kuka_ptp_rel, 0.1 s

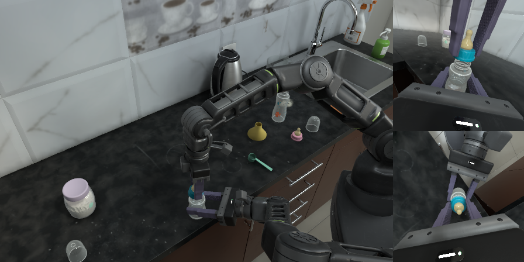R joints 0 50 30 72 137 -76 -163, 597 -55 124, 1 1 -100, -36 93 1, 40. L joints 8 70 33 118 10 -81 128, 605 -57 49, 95 -15 -26, -15 -99 0, 51. Torso joints 581. Camera 511 549 898, 11 -74 -66, -99 -15 1

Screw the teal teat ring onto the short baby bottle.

R: PTP_REL {A1 0.06, A2 -0.06, A3 0.07, A4 0.26, A5 -0.10, A6 0.15, A7 -0.28}
R: GRIP(30.8)
L: GRIP(41.3)
